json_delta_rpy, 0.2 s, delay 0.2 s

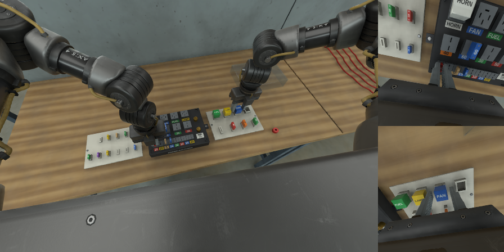R 475 -296 43, 0 0 -100, 7 -100 0, 42. L 358 86 61, 0 0 -100, 6 -100 0, 7. Base. Camera 115 -10 603, 47 -8 -88, -16 -99 0

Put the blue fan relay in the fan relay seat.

{"right": {"position": {"x": -0.7, "y": 0.0, "z": 0.1}, "grip": 0.00}, "left": {"grip": 0.17}}
